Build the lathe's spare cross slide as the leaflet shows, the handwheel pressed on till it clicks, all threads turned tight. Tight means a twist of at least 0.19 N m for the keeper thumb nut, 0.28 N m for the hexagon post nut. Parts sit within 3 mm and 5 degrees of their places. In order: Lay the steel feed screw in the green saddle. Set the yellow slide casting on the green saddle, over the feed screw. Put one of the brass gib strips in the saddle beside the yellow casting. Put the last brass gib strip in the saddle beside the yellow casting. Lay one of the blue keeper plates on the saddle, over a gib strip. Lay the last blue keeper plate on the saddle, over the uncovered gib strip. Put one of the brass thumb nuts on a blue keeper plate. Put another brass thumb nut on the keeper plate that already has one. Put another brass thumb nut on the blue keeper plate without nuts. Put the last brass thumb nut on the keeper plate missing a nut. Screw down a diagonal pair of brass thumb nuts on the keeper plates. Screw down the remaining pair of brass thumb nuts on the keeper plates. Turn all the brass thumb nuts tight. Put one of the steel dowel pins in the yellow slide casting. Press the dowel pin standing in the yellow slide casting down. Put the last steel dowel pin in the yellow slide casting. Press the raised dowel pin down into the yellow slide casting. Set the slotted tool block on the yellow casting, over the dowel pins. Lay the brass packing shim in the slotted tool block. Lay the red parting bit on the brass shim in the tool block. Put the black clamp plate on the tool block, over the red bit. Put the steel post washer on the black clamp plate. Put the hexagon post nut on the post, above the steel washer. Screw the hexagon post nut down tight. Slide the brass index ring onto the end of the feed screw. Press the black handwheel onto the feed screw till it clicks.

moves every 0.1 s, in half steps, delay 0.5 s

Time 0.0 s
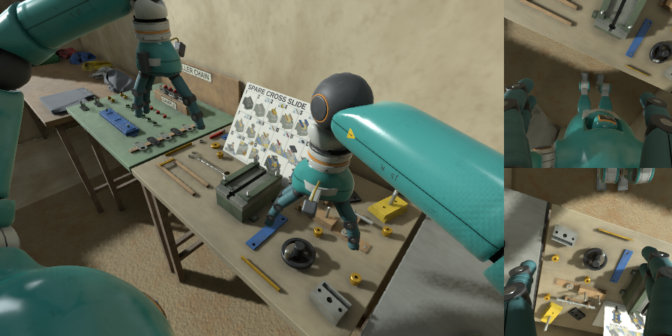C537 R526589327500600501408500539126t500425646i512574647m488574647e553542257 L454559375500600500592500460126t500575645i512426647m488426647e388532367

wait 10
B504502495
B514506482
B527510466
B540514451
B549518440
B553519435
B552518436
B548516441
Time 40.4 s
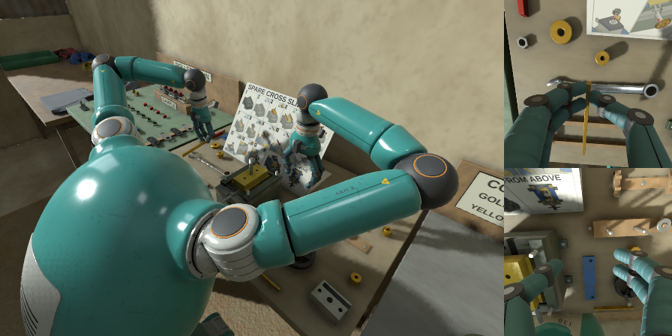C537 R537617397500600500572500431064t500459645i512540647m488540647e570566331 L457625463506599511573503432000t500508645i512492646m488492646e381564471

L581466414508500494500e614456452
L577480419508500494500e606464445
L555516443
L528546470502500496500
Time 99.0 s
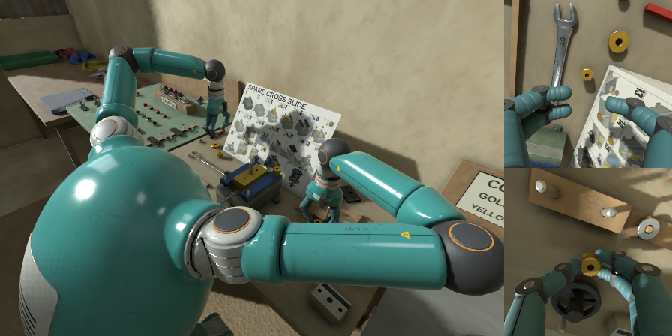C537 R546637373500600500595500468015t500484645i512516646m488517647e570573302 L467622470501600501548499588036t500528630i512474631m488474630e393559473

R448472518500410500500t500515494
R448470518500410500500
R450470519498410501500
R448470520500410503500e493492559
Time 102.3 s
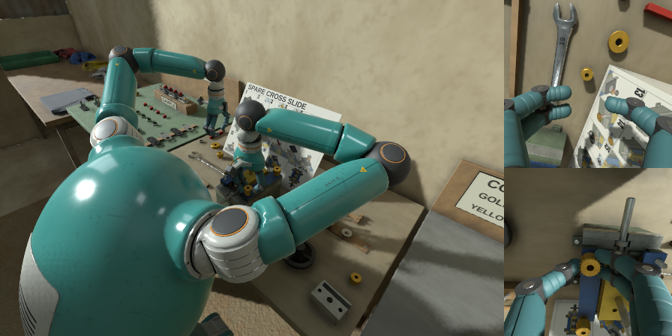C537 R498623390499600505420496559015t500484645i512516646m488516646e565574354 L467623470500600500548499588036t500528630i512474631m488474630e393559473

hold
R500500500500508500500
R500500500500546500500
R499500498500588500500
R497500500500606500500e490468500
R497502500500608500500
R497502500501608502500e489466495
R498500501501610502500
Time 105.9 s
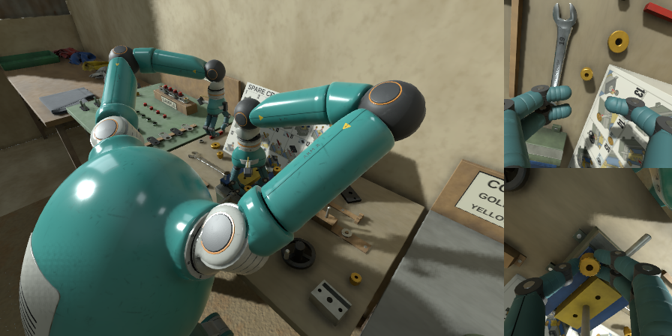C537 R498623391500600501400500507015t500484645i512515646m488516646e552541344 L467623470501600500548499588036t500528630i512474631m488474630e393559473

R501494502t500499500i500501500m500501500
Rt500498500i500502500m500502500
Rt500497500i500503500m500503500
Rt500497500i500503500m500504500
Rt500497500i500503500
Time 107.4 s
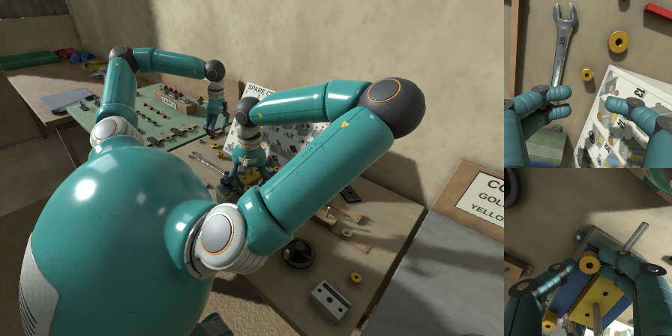C537 R498622391500600501402500518027t500477646i512521646m488521646e551540344 L467623470501600500548499588038t500529631i512473632m488473632e393559473

hold
R500494500t500497500i500504500m500504500 L500498500t500496500i500504500m500504500
R508468497500496500500 L500492500t500488500i500512500m500512500
R524446492500484500500e519508464 L500484500i500511500m500512500
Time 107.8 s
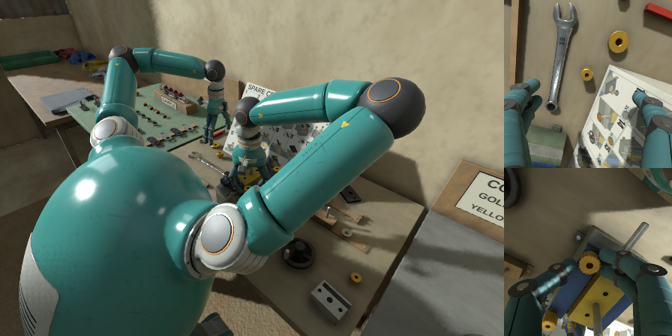C537 R498622391500600501402500518028t500477646i512522646m488521646e551540344 L467623470501600500548499588123t500570647i512430647m488430647e393559473

R561460478500460500500e547540442 L500484500t500490499i500511499m500511499
R597492467500436500500e558560416 Lt500493499i500511499m500511499
R612516456500424500500e552566401 L502512499t500495500i500511500m500511500
R607528450500422500500e538564399 L502528499t500495500i500512500m500512500
R599536443499420498500e523556395 L500538500t500494500i500513500m500513500
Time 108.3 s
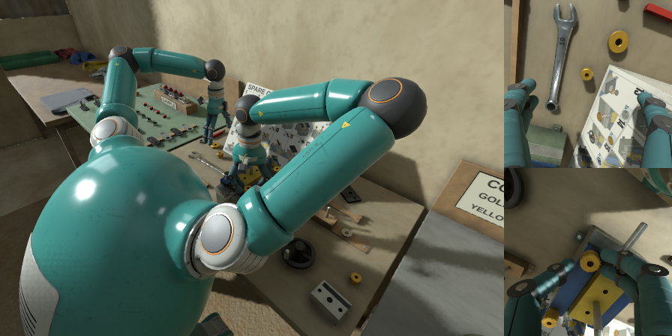C537 R499619390500600501401500517032t500475646i512524646m488524646e552540342 L467622470500600500548499588121t500569646i512431647m488431647e393559473

R595538436499420498500e509552393 L498542501t500492500i500512500m500512500
R590538430499420498500e496548389 L498540501t500492500i500512500m500512500
R586538425500420500500e482542390 L500536500t500491500i500512500m500512500
R583538417500418500500 L500534500t500491500i500512500m500512500
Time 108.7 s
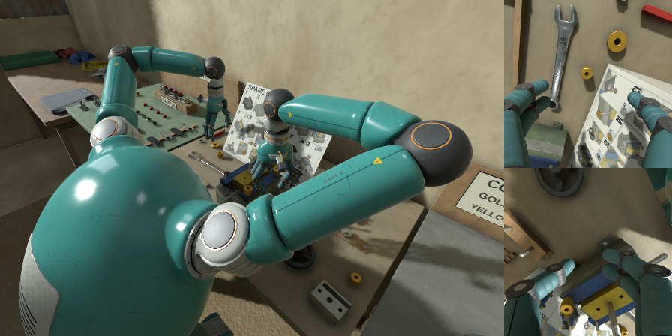C537 R514615385500600501402500481034t500474646i512526646m488525646e563551324 L467620470501600500548499588097t500559645i512444646m488444646e393559473

R577536412502420499500 L500528500t500491500i500511500m500511500
R571536407500420497500 L499524498t500491500i500505500m500505500
R564536407499424498500 L500520500t500488500i500504500m500504500
R550534419499434498500 L500512500t500488500
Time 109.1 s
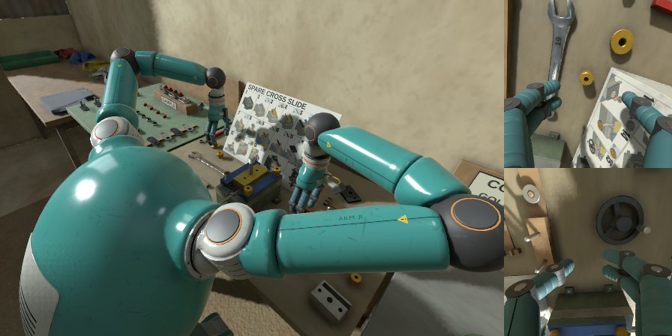C537 R539624370500600501435500424034t500474646i512526646m488525646e566563300 L467630470500600500548499588073t500550646i512460647m488460646e393561474

R536528437499450498500e459518450 Lt500498500i500503500m500503500
R519516464500472500500 Lt500495499i500507499m500506499
Lt500497499i500501500m500501500
R500500500 Lt500490498i500504499m500504499
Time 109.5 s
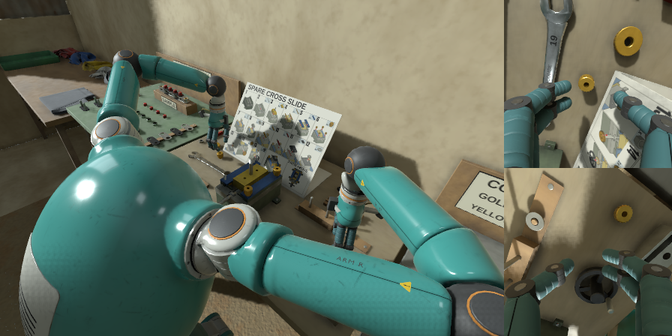C537 R557632350500600501489501401034t500474646i512526646m488525646e557571275 L467636470501600500548499588050t500540646i512472647m488473647e394563475

R500500500499500498500 Lt500498500i500497500m500497500
R500500500
R500504500 Lt500502501m500497501
R501520502
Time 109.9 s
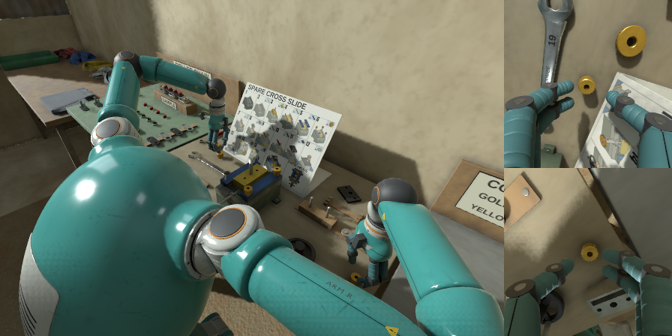C537 R566638336500600501526501404034t500474646i512526646m488525646e548574263 L467638470501600500548499588038t500531646i512476646m488476646e395563475

R501536502
R501538502
R500532500
R498518501
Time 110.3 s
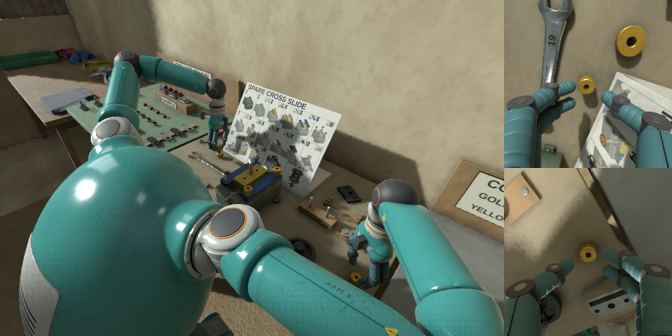C537 R566638336501600500527500404034t500474646i512526646m488525646e548574263 L467638470501600500548499588032t500526645i512476646m488476646e395563475

hold
hold
hold
Rt500506500i500495500m500495500
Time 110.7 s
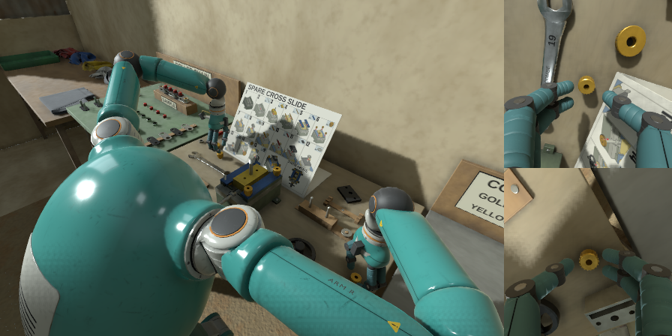C537 R566644336501600500527500404034t500474646i512526646m488525646e549574264 L467638470501600500548499588035t500527645i512475646m488475647e395563475

hold
Rt500506500
Rt500506500i500496500m500495500
Rt500506500i500496500m500495500
Rt500506500i500496500m500495500
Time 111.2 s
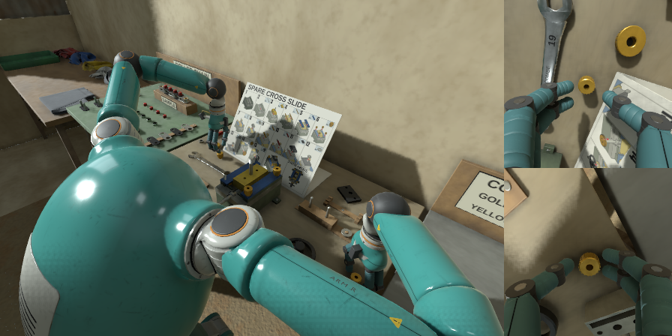C537 R566647336501600500527500404034t500474646i512526646m488525646e549574265 L467637470501600500548499588035t500527645i512475646m488475647e395563475

Rt500501499i500496500m500498500
Rt500504498i500498499m500498499
Rt500510496i500494498m500493498
Rt500516493i500490496m500489496
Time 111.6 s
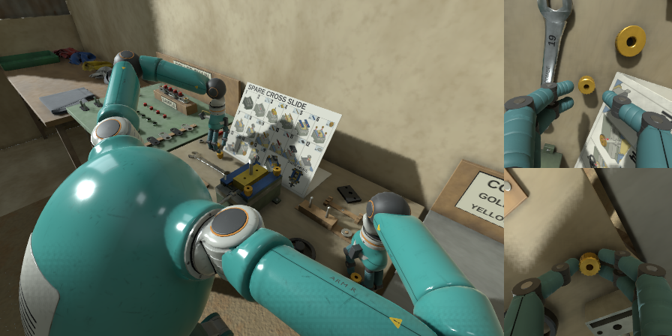C537 R566647336501600500527500404022t500481646i512521646m488520646e549574265 L467638470501600500548499588035t500527645i512475646m488475647e395563475

R496486505500492500500t500517493i500488496m500487495
R488462518500480500500
R475448540500458500500
R459450562500432500500m500487495
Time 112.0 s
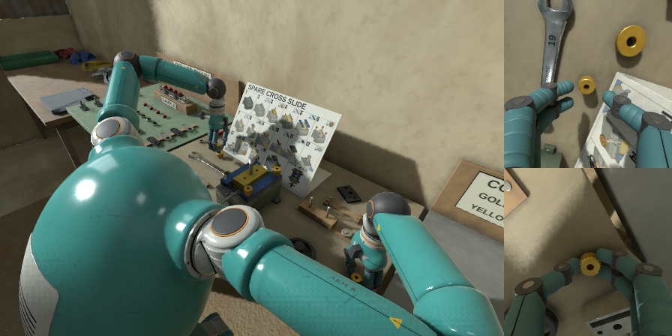C537 R566647336501600500527500404018t500483646i512518647m488518647e549574265 L467638470501600500548499588035t500527645i512475646m488475647e395563475

R449456576500416500500
R444458580498412501500
R441458575498414501500
R440458573500412500500e536468587
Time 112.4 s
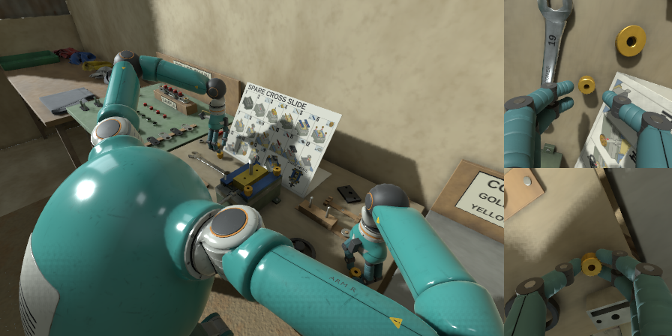C537 R564641339501600500537500407015t500486645i512518646m488518646e550574265 L467637470501600500548499588035t500527645i512475646m488475647e395563475

R437458570500412500500
R436456569501412502500
R435458567500412503500
R434458565498412501500
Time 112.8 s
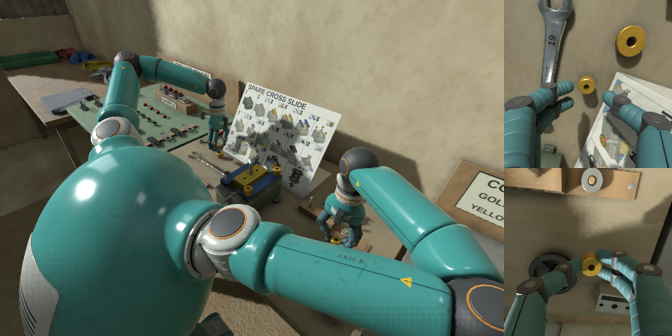C537 R554633354501600500580499440015t500486645i512517646m488517646e559570279 L467638470500600500548499588035t500527645i512475646m488475647e395563475

R430460563500412500500e500466596
R427458560501414502500e491466593
R425456557501412502500e485472595
R424458555498412501500e479476597
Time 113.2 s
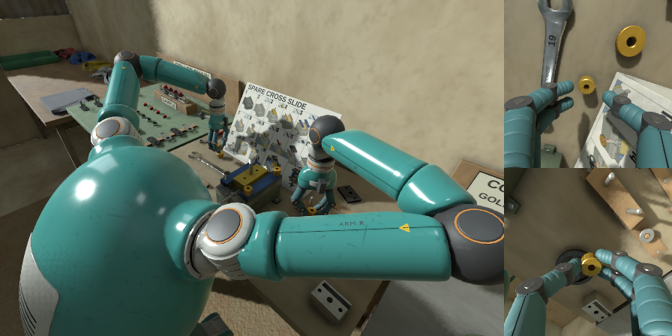C537 R540623369501600500600499504015t500486645i512517646m488517646e566563300 L467637470501600501548499588035t500527645i512475646m488475647e395563475

R423460551498412501500e474480593
R420460550500410500500e466482593
R419472549501414502500e462490591 L500500500
R415490547501412502500e459500594
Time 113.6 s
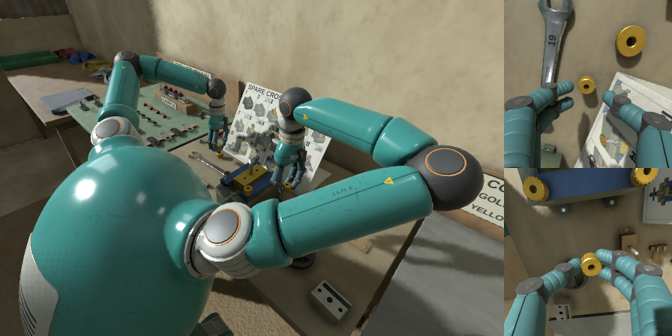C537 R521612385501600501569499572015t500486645i512517646m488517646e566556322 L467637470501600501548499588035t500527645i512475646m488475647e395563475

R414516542500412500500e458512595
R417546538500416500500e459530594
R427562533500428503500e464542583
R449562522501450502500e475538558
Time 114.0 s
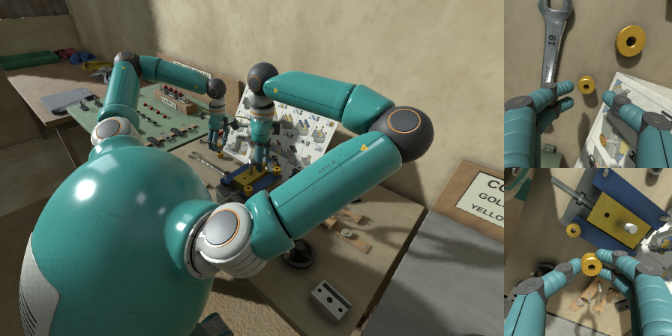C537 R504603396501600501509499600015t500486645i512517646m488517646e559551343 L467637470501600501548499588035t500527645i512475646m488475647e395563475

R469546512501470502500e485524533
R488520504e495514514
Re501504502
Rt500514494i500488495m500486495
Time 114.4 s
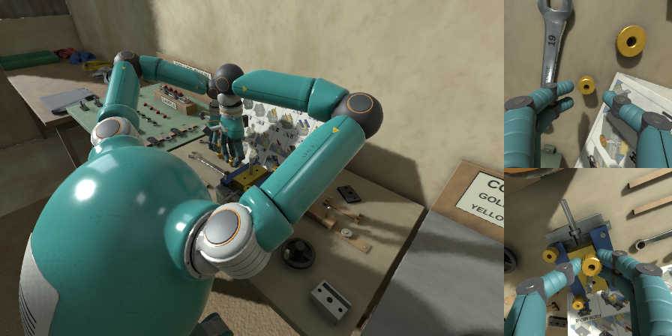C537 R485610405501600500446500584015t500486645i512517646m488517646e549554365 L467638470500600500548499588035t500527645i512475646m488475647e395563475

hold
R502502499500500500500
hold
R503502498504500502500
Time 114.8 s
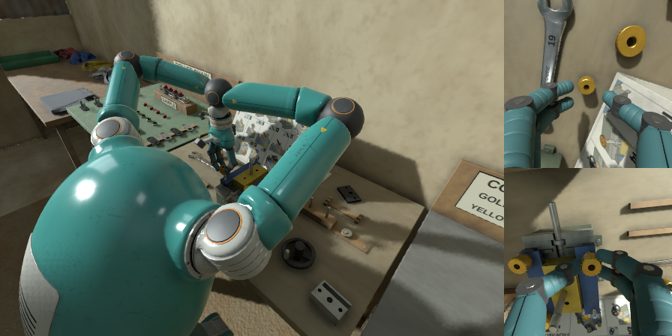C537 R479618408500600500431500573015t500486645i512517646m488517646e545560374 L467638470501600500548499588035t500527645i512475646m488475647e395563475

R506506498508500504500
R504508499507500503500
R502510499504500502500
R500512500
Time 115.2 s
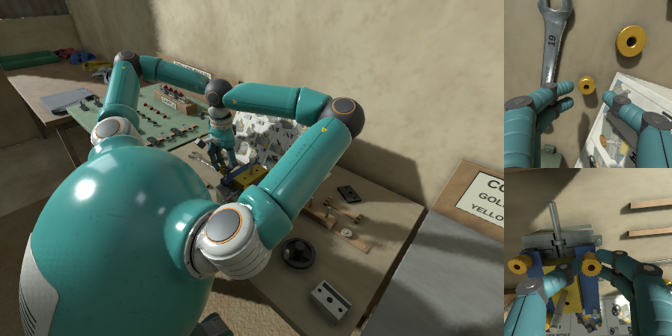C537 R479618408500600501432500573015t500485645i512517646m488517646e545560373 L467638470501600500548499588035t500527645i512475646m488475647e395563475

R500512500
R500510500
R500508500
R500510500
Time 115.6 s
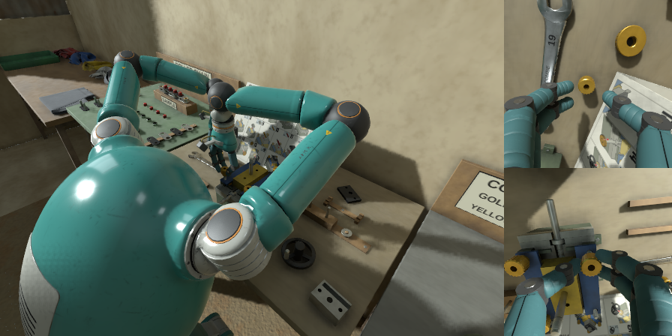C537 R480619407498600505431495573015t500485645i512517646m488517646e548561372 L467638470501600500548499588035t500527645i512475646m488475647e395563475

R500510500
hold
R500500500
hold
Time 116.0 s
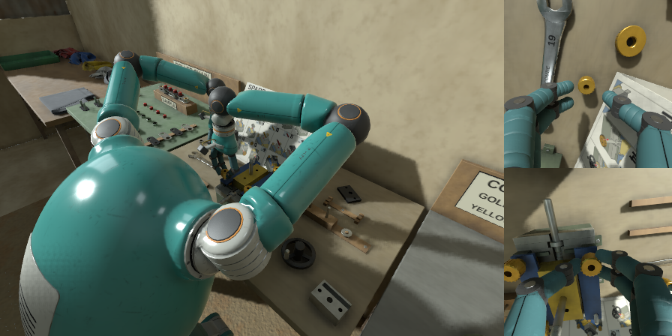C537 R480622407498600505432495573015t500485645i512517646m488517646e548562372 L467638470501600500548499588035t500527645i512475646m488475647e395563475

hold
hold
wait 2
R500500500500544500500
R499500498502588499500
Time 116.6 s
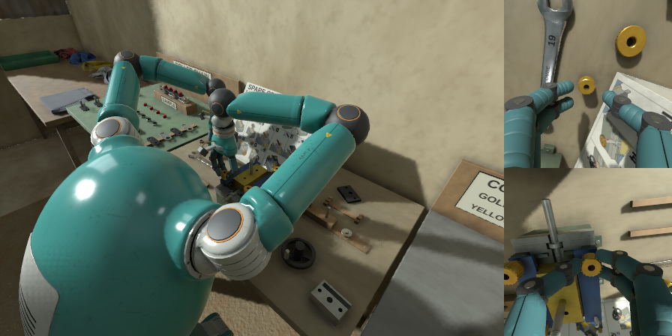C537 R480623407498600505432495573015t500485645i512517646m488517646e548563372 L467638470501600500548499588035t500527645i512475646m488475647e395563475

R496502498502604499500e480462497
R497502500500606500500
R497500500500608500500
R498502501500606500500e479468498
R498502501500606503500
R500500503500606503500
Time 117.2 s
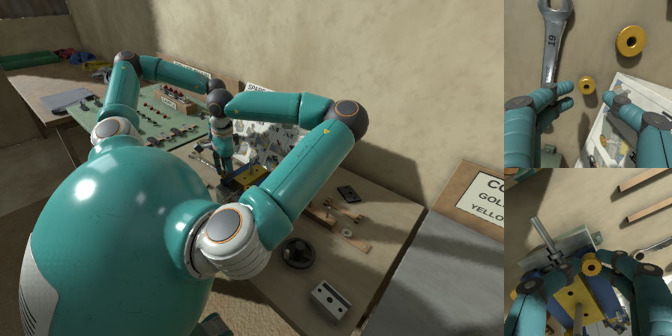C537 R479623407500600506467494594015t500485645i512517646m488517646e547560372 L467638470501600500548499588035t500527645i512475646m488475647e395563475

R500502503500604503500e481470494
R500502503500604503500
R501502502501606502500
R502502503501606502500e485472489
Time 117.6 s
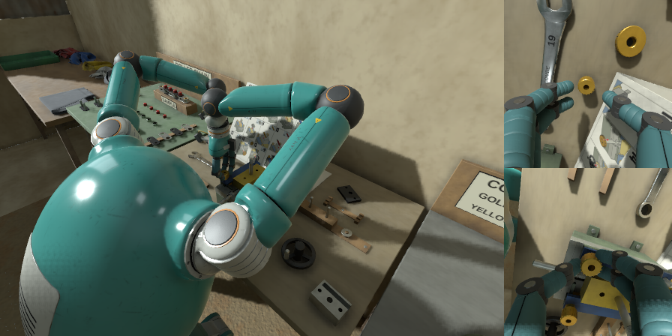C537 R479623407504600504546494589015t500485645i512517646m488517646e542553372 L467638470501600500548499588035t500527645i512475646m488475647e395563475

R503502500501606502500
R503500500501604502500e496486491
R503502500502604503500
R504502499504606502500e505498494
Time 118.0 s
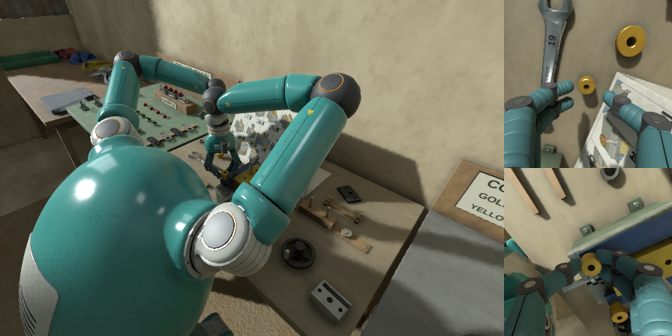C537 R478623408503600501596497529015t500485645i512517646m488517646e539547370 L467638470501600500548499588035t500527645i512475646m488475647e395563475

R503500498502604499500e503502498
R502502499500604500500t500515494i500490497m500487495e502502499
R502502499500604500500e503504500
R500502497500606500500e500498500
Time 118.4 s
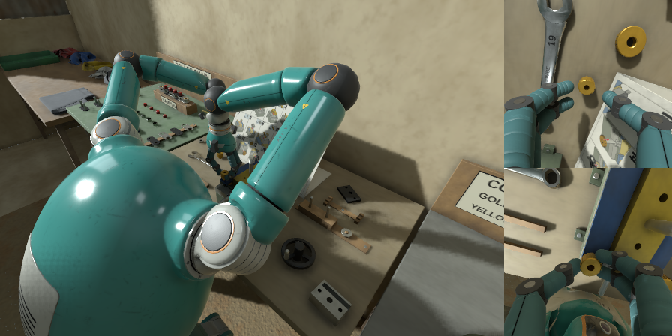C537 R479623409502600500592499461015t500485645i512517645m488517646e536542368 L467638470501600500548499588035t500527645i512475646m488475647e395563475

R500502497500606500500e503502500
R500502497500604500500e502500499
R500502497500604500500e502500499
R500502497500604500500e501502502
